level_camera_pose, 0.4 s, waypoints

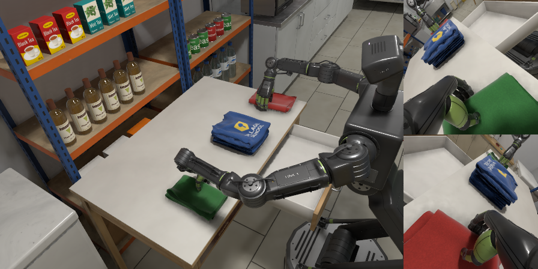R 273 1024 1449, 10 99 13, -55 16 -82, 46, tips 15 16 124, 21 77 125, 4 77 125, -13 78 121, -28 80 109. L -91 1024 890, -10 99 -14, -56 -17 -81, 40, tips 15 -19 124, 21 -74 125, 4 -74 126, -13 -75 122, -28 -77 109. Base. Camera 1872, -6 64 77, 100 10 0
R568756612510599513445516418046t500500500i500500500m500500500r500500500l500500500 L477756473490599486444483419040t500500500i500500500m500500500r500500500l500500500 B500500500

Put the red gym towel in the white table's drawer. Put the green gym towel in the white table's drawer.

R568758612510599513445516418046m501500499 L477758473490599486444483419040
